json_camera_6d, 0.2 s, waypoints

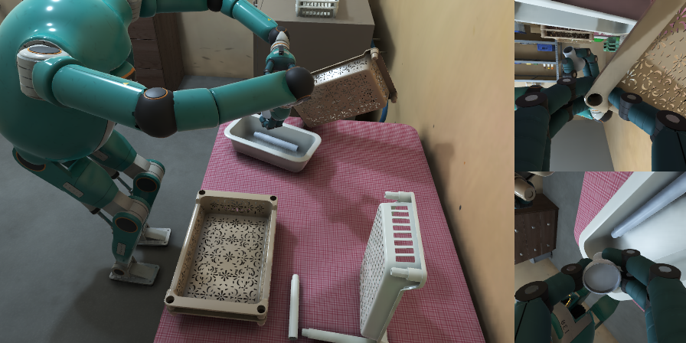R 23 -157 1045, -28 13 95, 28 96 -5, 7, tips 0 -14 145, 12 10 146, -12 10 145. L 72 -252 1108, 0 79 -61, 100 0 0, 13, tips 0 16 144, 12 -12 145, -12 -17 146. Camera 1475, 0 -73 -68
{"right": {"position": [0.023, -0.157, 1.045], "rotation": [0.921, -0.248, 0.302, 0.276, 0.960, -0.054], "gripper": 0.007, "thumb": [0.000, -0.014, 0.145], "index": [0.012, 0.010, 0.146], "middle": [-0.012, 0.010, 0.145]}, "left": {"position": [0.072, -0.252, 1.108], "rotation": [0.002, 0.611, 0.791, 1.000, -0.001, -0.002], "gripper": 0.013, "thumb": [0.000, 0.016, 0.144], "index": [0.012, -0.012, 0.145], "middle": [-0.012, -0.017, 0.146]}}

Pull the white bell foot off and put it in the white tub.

{"right": {"position": [0.020, -0.154, 1.050], "rotation": [0.896, -0.309, 0.320, 0.374, 0.912, -0.166], "gripper": 0.000, "thumb": [0.000, 0.004, 0.136], "index": [0.012, -0.007, 0.138], "middle": [-0.012, -0.005, 0.137]}, "left": {"position": [0.072, -0.252, 1.108], "rotation": [0.000, 0.609, 0.793, 1.000, -0.001, 0.001], "gripper": 0.000, "thumb": [0.000, -0.011, 0.129], "index": [0.012, 0.008, 0.135], "middle": [-0.012, 0.007, 0.135]}}
